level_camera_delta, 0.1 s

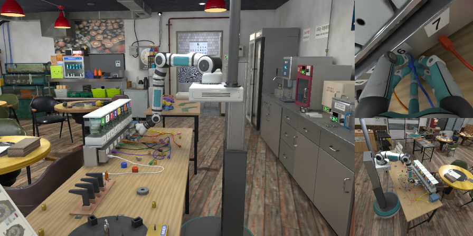R -348 553 1918, -79 61 7, 61 79 -6, 13, tips 0 -25 147, 13 -3 143, 5 8 141, -6 8 142, -13 -4 143. Base. Camera 1418, 0 21 98, 100 1 0

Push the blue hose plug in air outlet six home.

R485496505501500501487t500500500i484504490m490487490r509487490l517505489 B500500500
